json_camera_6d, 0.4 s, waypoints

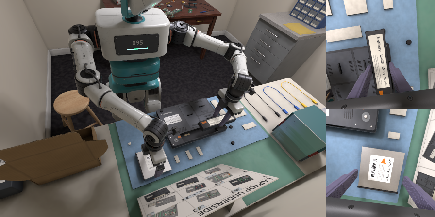R -49 225 727, -11 60 79, 37 77 -53, 128. L 285 57 853, -10 63 77, 37 75 -56, 49. Base. Camera 1631, 9 -63 -77
{"right": {"position": [-0.049, 0.225, 0.727], "rotation": [0.925, -0.233, 0.301, 0.365, 0.767, -0.528], "gripper": 0.128}, "left": {"position": [0.285, 0.057, 0.853], "rotation": [0.925, -0.228, 0.304, 0.367, 0.745, -0.557], "gripper": 0.049}, "base": [0.000, 0.000, 0.000]}

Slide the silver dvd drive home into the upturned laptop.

{"right": {"position": [-0.051, 0.239, 0.742], "rotation": [0.925, -0.232, 0.302, 0.365, 0.769, -0.526], "gripper": 0.128}, "left": {"position": [0.285, 0.056, 0.852], "rotation": [0.925, -0.228, 0.304, 0.366, 0.746, -0.557], "gripper": 0.038}, "base": [0.000, 0.000, 0.000]}
